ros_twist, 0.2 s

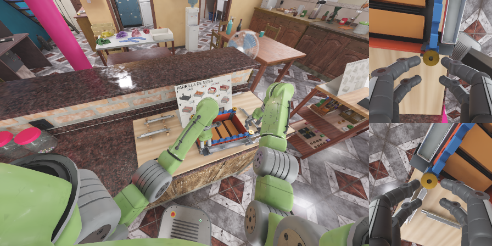R 594 -309 1088, 1 -1 -100, 51 86 0, 32, tips 18 -24 147, 18 24 147, -18 23 147, -18 -23 147. L 447 -16 1087, 0 0 -100, -87 -50 0, 31, tips 18 24 146, 18 -24 146, -18 -23 146, -18 23 147. Base. Camera 109 11 1662, 62 11 -78, 17 -99 0

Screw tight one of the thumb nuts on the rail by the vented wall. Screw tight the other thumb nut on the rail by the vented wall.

right_twist: {linear: {x: 0.004, y: 0.011, z: -0.002}, angular: {x: 0.04, y: 0.05, z: 0.63}}
right_gripper: {position: 0.032}
right_thumb: {thumb_x: 0.000, thumb_y: 0.000, thumb_z: 0.000}
right_index: {index_x: 0.000, index_y: 0.000, index_z: 0.000}
right_middle: {middle_x: 0.000, middle_y: 0.000, middle_z: 0.000}
right_ring: {ring_x: 0.000, ring_y: 0.000, ring_z: 0.000}
left_twist: {linear: {x: -0.024, y: -0.025, z: 0.002}, angular: {x: 0.02, y: 0.01, z: 1.82}}
left_gripper: {position: 0.031}
left_thumb: {thumb_x: 0.000, thumb_y: 0.000, thumb_z: 0.000}
left_index: {index_x: 0.000, index_y: 0.000, index_z: 0.000}
left_middle: {middle_x: 0.000, middle_y: 0.000, middle_z: 0.000}
left_ring: {ring_x: 0.000, ring_y: 0.000, ring_z: 0.000}
cmd_vel: {linear: {x: 0.000, y: 0.000}, angular: {z: 0.00}}
